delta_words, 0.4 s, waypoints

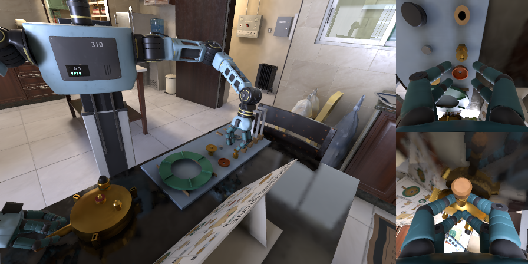R -350 484 281, 69 63 36, -66 34 67, 14, tips 18 -16 130, 19 15 130, -19 5 131, -19 -5 131. L 194 447 668, -13 98 -12, 69 0 -72, 36, tips 19 26 131, 19 -26 131, -19 -26 131, -19 26 131. Base. Camera 1302, 3 51 86, 100 -5 0

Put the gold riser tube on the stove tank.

R right 1 away 1 tipaway 0 close 14t500513495i502478489m500478488r500522488 L down 37 away 1 close 1t500499500i500500500m500500500r500500500 B500500500
